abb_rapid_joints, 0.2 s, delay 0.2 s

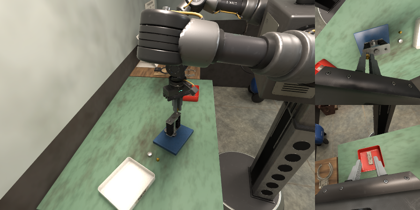R joints 106 -4 -146 69 -70 70 138, 483 -153 181, -64 -8 -77, -12 99 0, 36. L joints 106 27 -113 125 -70 3 140, 429 188 170, 0 0 -100, 71 70 0, 11. Torso joints 763. Camera 299 743 640, 29 -73 -62, -94 -32 -7
T_ROB_R: MoveAbsJ [106.4,-4.2,-145.8,68.8,-70.2,69.6,137.8], vmax, fine, tool0;
T_ROB_R: g_MoveTo 36.2;
T_ROB_L: MoveAbsJ [106.3,27.0,-112.7,124.8,-69.6,3.4,140.1], vmax, fine, tool0;
T_ROB_L: g_MoveTo 11.1;
Set_torso [763.3];

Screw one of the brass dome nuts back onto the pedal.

T_ROB_R: MoveAbsJ [106.3,-4.3,-145.9,68.7,-70.2,69.7,137.7], vmax, fine, tool0;
T_ROB_L: MoveAbsJ [105.9,27.2,-112.9,124.8,-69.5,3.0,139.7], vmax, fine, tool0;
T_ROB_L: g_MoveTo 0.0;
